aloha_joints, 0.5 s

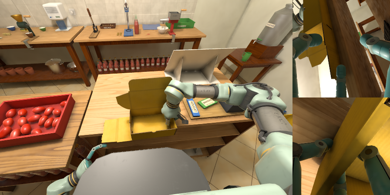R joints 75 40 -90 117 -138 106 135, 414 -162 867, 0 -1 -100, 1 100 -1, 6, tips 0 -22 143, 6 -3 145, -2 -2 144. L joints -28 31 -6 102 -56 59 43, 294 170 804, 54 -84 6, 3 -5 -100, 67, tips 0 41 147, 36 -21 147, -36 -21 147. Torso joints 380. Base. Camera 98 -6 1415, 68 -7 -73, -9 -100 0
[-0.492, 0.550, -0.102, 1.772, -0.984, 1.031, 0.758, 0.47, 0.000, 0.041, 0.147, 0.036, -0.021, 0.147, -0.036, -0.021, 0.147, 1.304, 0.691, -1.564, 2.047, -2.412, 1.850, 2.360, 0.04, 0.000, -0.022, 0.143, 0.006, -0.003, 0.145, -0.002, -0.002, 0.144, 0.380, 0.000, 0.000, 0.000]

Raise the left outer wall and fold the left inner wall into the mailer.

[-0.458, 0.472, -0.093, 1.808, -1.009, 0.869, 0.863, 0.47, 0.000, 0.041, 0.147, 0.036, -0.021, 0.147, -0.036, -0.021, 0.147, 1.283, 0.689, -1.568, 2.029, -2.420, 1.825, 2.352, 0.23, 0.000, 0.000, 0.131, -0.030, -0.018, 0.110, 0.032, -0.018, 0.110, 0.379, 0.000, 0.000, 0.000]
